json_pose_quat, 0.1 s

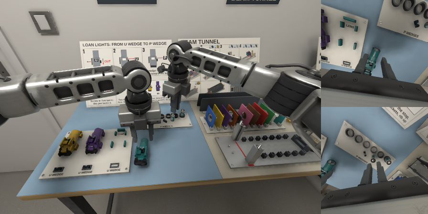R 545 -113 73, 0 0 -100, 73 -68 0, 14. L 427 14 53, -1 -1 -100, 2 -100 1, 39. Base. Camera 127 -10 393, 80 -9 -59, -11 -99 0
{"right": {"position": [0.545, -0.113, 0.073], "rotation": [0.000, -0.916, -0.401, 0.000], "gripper": 0.014}, "left": {"position": [0.427, 0.014, 0.053], "rotation": [0.003, 1.000, 0.012, -0.003], "gripper": 0.039}, "base": [0.000, 0.000, 0.000]}

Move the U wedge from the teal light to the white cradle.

{"left": {"position": [0.421, 0.016, 0.062], "rotation": [0.003, 0.984, 0.180, -0.002], "gripper": 0.016}}
